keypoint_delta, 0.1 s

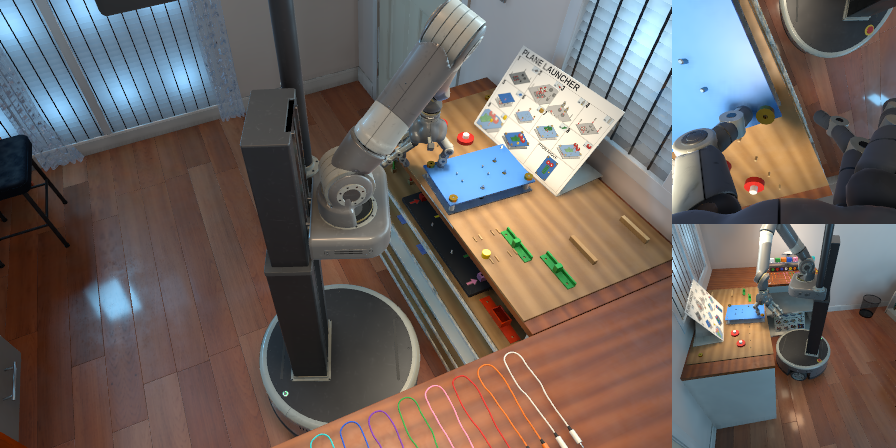R 221 1075 1179, -2 100 0, -100 -2 8, 84, tips 0 -56 175, 30 124 157, 0 52 178, -30 125 157. Base. Camera 1955, -4 76 65, 100 5 0

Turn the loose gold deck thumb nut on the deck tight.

R492500500495500500504500499t500500500i500500500m500500500r500500500 B500500500
